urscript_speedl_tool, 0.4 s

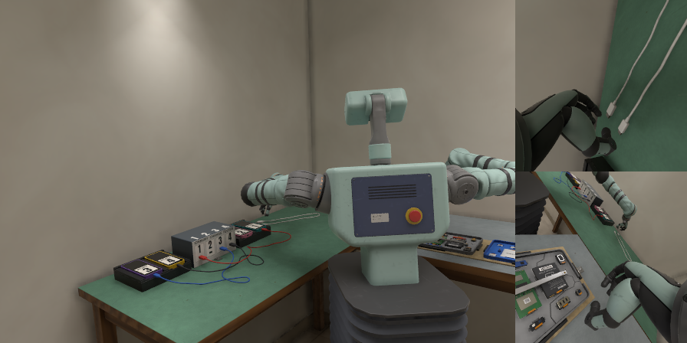R 686 432 1564, -2 100 -5, -92 0 39, 18, tips 14 18 90, 14 60 92, 6 37 62. L 1 518 1792, -32 94 -12, 33 -1 -94, 14, tips 14 -21 90, 14 -58 91, 5 -37 63. Base. Camera 566, -1 17 99, 100 5 0

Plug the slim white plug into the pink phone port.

speedl(in_tool([0.000, 0.000, 0.000, 0.00, 0.00, 0.00]), a=5) # right
rq_move(197) # right
set_thumb([0.000, 0.000, 0.000]) # right
set_index([0.000, 0.000, 0.000]) # right
set_middle([0.000, 0.000, 0.000]) # right
speedl(in_tool([0.003, 0.003, 0.009, 0.04, 0.00, -0.03]), a=5) # left
rq_move(212) # left
set_thumb([0.000, 0.000, 0.000]) # left
set_index([0.000, 0.000, 0.000]) # left
set_middle([0.000, 0.000, 0.000]) # left
set_base([0.000, 0.000, 0.000])
